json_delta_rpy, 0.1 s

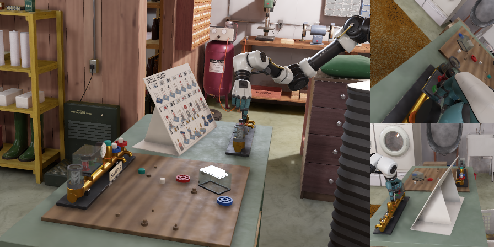R 465 -404 990, 1 -1 -100, 70 71 0, 25, tips 14 20 124, 14 75 125, 7 44 70, -10 40 62, -21 40 55. Base. Camera 1891 808 1482, -65 -71 -28, -75 66 4

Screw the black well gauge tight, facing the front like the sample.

{"arm": {"position": {"x": 0.3, "y": -0.3, "z": 0.0}, "rotation": {"roll": -0.3, "pitch": -0.4, "yaw": -9.7}, "grip": 0.10, "index": {"index_x": -0.6, "index_y": -0.6, "index_z": -1.0}, "middle": {"middle_x": 0.0, "middle_y": 0.1, "middle_z": -1.8}, "ring": {"ring_x": 0.0, "ring_y": 0.0, "ring_z": -1.7}, "little": {"little_x": -0.5, "little_y": -0.2, "little_z": -1.7}}}
